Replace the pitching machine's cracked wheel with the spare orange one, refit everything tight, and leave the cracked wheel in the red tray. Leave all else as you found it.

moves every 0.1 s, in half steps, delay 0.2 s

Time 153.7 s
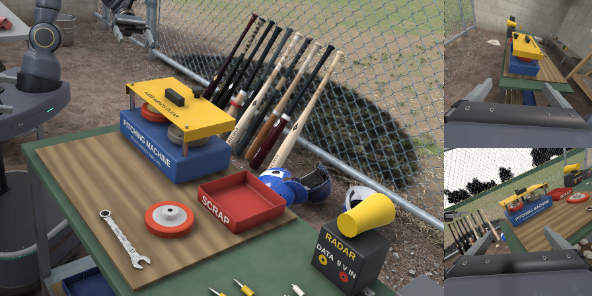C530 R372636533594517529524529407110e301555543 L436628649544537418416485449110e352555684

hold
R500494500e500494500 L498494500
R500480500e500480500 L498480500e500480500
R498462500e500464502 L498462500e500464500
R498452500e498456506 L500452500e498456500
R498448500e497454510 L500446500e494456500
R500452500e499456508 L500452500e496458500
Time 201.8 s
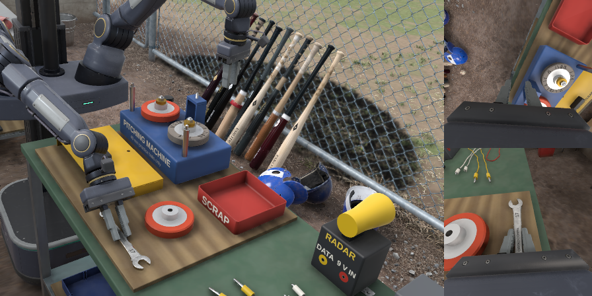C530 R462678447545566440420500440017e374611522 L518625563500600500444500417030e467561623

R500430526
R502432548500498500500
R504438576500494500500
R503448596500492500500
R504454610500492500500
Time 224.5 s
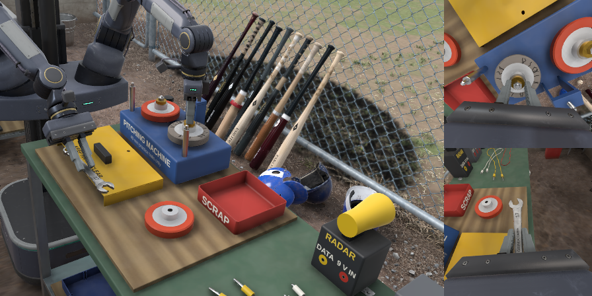C530 R435653476551566444426500433017e348565533 L491643536500600500514500599028e443565594

L500500502500614500500e517500509
L498498502500616500500
L498498502500614500500
L498498502500614500500
L500498502500614500500
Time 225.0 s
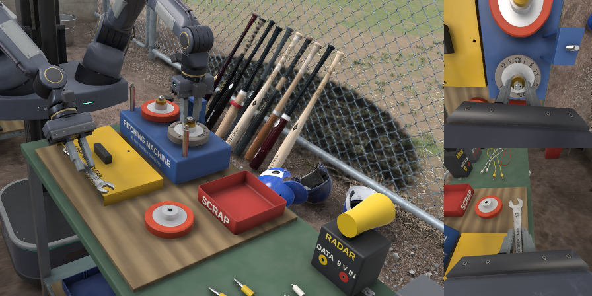C530 R435653476551566444426500433017e348565533 L491643536500600500593500538028e448564598

L498498502500612500500
L500498502500614500500
L498500502500614500500
L498500502500614500500
L498498502500616500500
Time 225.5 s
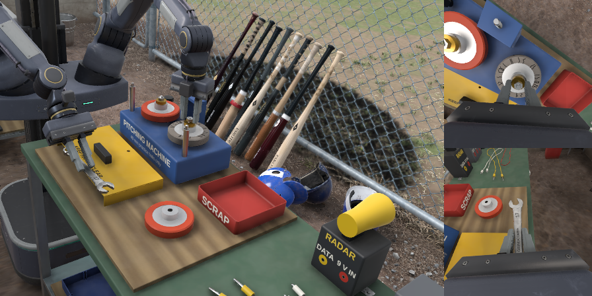C530 R435653476551566444426500433017e348565533 L491644536500600500573500431028e454564602

L500498502500614500500e517508507
L500498502500612500500
L498498502500614502500
L498498502500616500500
L500498502498616500500
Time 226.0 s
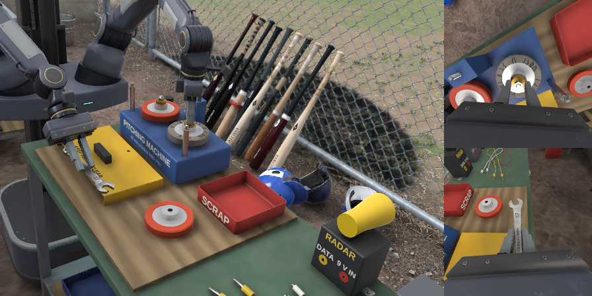C530 R435653476551566444426500433017e348565533 L491643536500600500487500401028e459566605

L498498500498608500500
L498500500500566500500
L498500502
L498498502500504500500
L498498502500500500472
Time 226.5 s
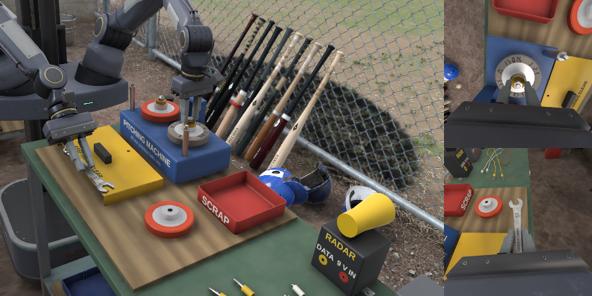C530 R435653476551566444426500433017e348565533 L491644536500600500425500434028e462567607

hold
hold
hold
hold
hold
hold
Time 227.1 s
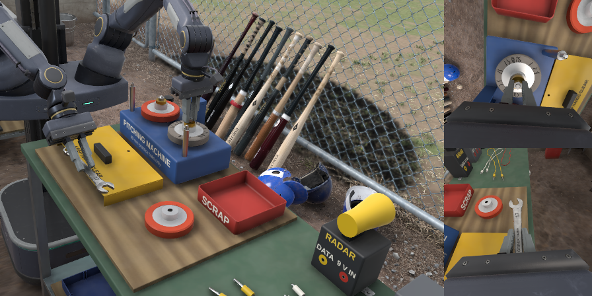C530 R435653476551566444426500433017e348565533 L491644536500600500425500434016e462567607

hold
L500498502500454500500
L500498502500406500500
L500498502500388500500
L500498502500388500500
L500498502500386500500e475494484
L500498502500384500500
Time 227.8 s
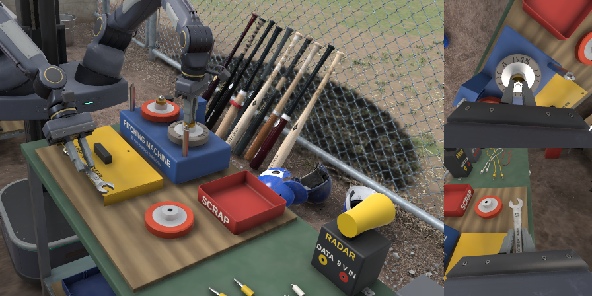C530 R435653476550566444426500433017e348565533 L491644536500600500478500402016e459566605

L500498504500384500500
L500498504502386500500
L500498504502386500500
L498498504502388500500
L498498504502386500500
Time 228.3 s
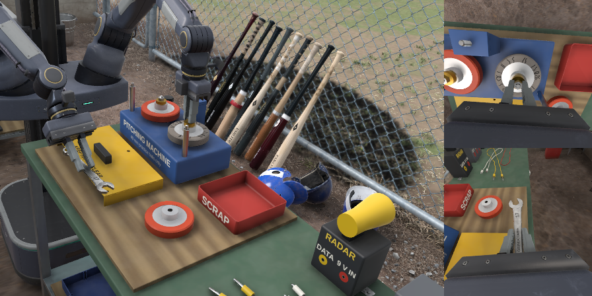C530 R435653476550566444426500433017e348565533 L491643536500600500581500441016e453564602

L498498504502384500500
L498498506502386500500
L498498506502384500500
L498498506502386500500
L496498504502388500500e474506478
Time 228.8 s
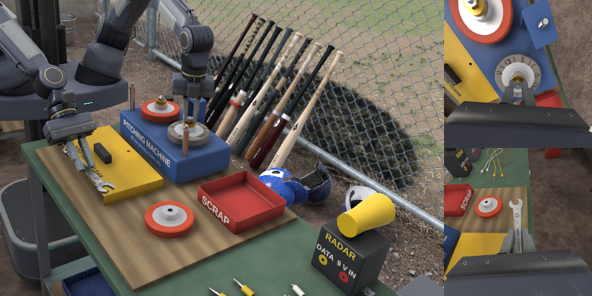C530 R435653476550566444426500433017e348565533 L492643535500600500595500531016e448564598

L496498504500384500500
L496498504500386500500
L496498504500386502500
L496498504500386502500
L496498504500384502500
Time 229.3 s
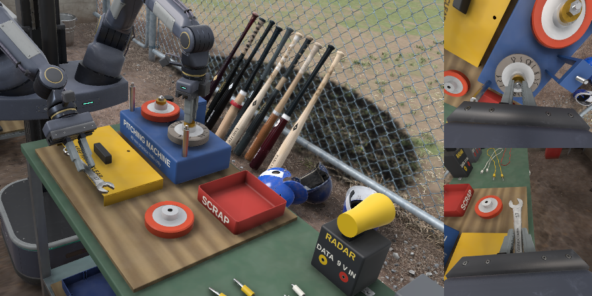C530 R435653476550566444426500433017e348565533 L492643536500600500512500599016e442564594

L496498502500384500500
L496498502500386500500e476516478
L496498502500386502500
L496498502500388500500
L496498502500386500500
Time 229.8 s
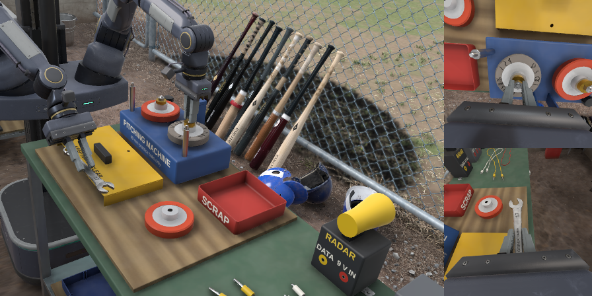C530 R435653477551566444426500433017e348565533 L492643536500600500426500567016e437567590

L496498502500386500500
L498498502500384500500
L498498502500384500500
L498498502500392500512e484520479
L498498502500432500500
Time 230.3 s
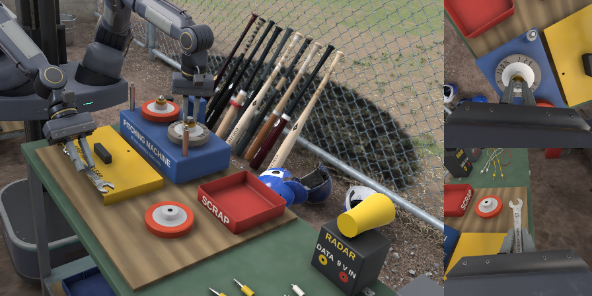C530 R435653476551566444426500433017e348565533 L492643536500600500405500470016e432570586

L498498502500476500500
hold
hold
L500498502
L500498502500508500500
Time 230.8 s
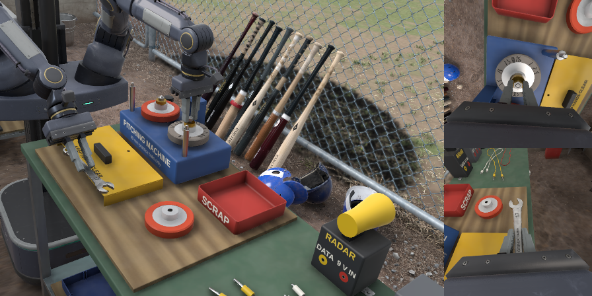C530 R435653476551566444426500433017e348565533 L491643536500600500425500434028e430571584

L500498502500546500500
L500498502500588500500
L500498502500610500500
L500498502500614500500
L498498502500616500500
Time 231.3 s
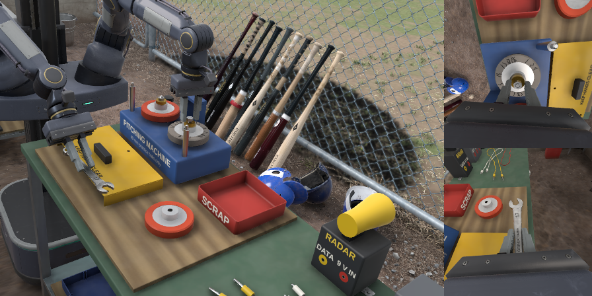C530 R435653476551566444426500433017e348565533 L491643536500600500404500471028e433569586

L498498502500614500500e517492511
L498498502500616500500
L500500502500616500500
L500500504500614502500
L500498502500614502500
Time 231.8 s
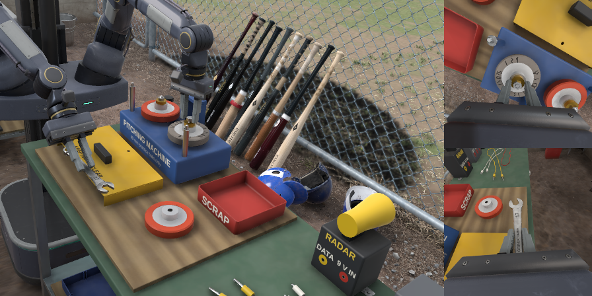C530 R435653476551566444426500433017e348565533 L491643536500600500435500576028e438566591

L498496502498612500500
L498498502498612500500
L498498502500614500500e519502509
L500500502500616500500
L500498502500614500500
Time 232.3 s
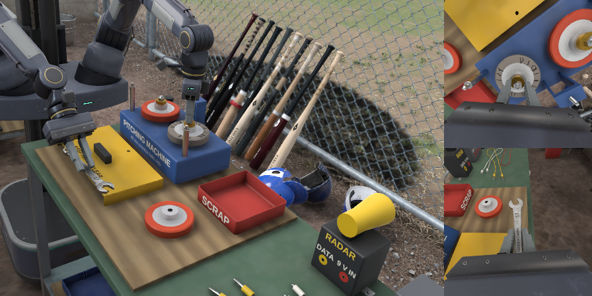C530 R435653476551566444426500433017e348565533 L491643536500600500523500597028e443564595

L500498502500614500500
L498498502500614500500
L498500502500616500500
L498498502500614500500
L498498502500616500500
